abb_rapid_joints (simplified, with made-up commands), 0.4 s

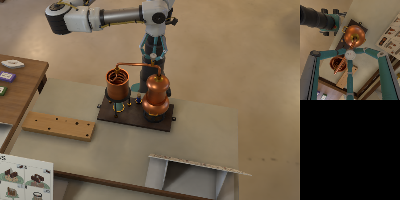R joints 87 53 -76 125 -82 100 -80, 343 -144 448, -4 3 -100, 89 -46 -5, 26, tips 0 -18 199, 16 10 200, -18 10 199. Torso joints 486. Base. Camera 1236 -505 1365, -57 23 -79, 31 95 6
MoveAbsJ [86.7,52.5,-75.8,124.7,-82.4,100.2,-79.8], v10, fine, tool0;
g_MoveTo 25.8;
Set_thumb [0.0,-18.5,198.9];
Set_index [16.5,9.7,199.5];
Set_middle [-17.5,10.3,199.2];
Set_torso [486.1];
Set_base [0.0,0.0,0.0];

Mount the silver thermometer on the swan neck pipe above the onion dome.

MoveAbsJ [85.3,52.7,-76.5,125.0,-84.1,99.2,-80.0], v40, fine, tool0;
g_MoveTo 11.2;
Set_thumb [0.0,-10.1,196.5];
Set_index [0.7,3.3,194.5];
Set_middle [-2.0,3.9,193.7];
